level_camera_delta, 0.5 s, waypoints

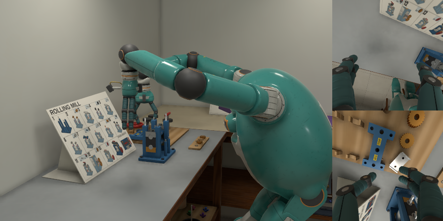R -104 459 1853, 1 100 0, 100 -1 1, 50, tips 0 -34 145, 12 33 147, -12 33 146. L -127 340 1375, 0 100 0, 7 0 100, 126, tips 0 75 145, 12 -74 147, -12 -74 147. Base. Camera 1369, 0 22 98, 100 1 0

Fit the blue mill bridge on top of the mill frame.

R474540557500541501501t500500500i500500500m500500500 L500500500 B500500500
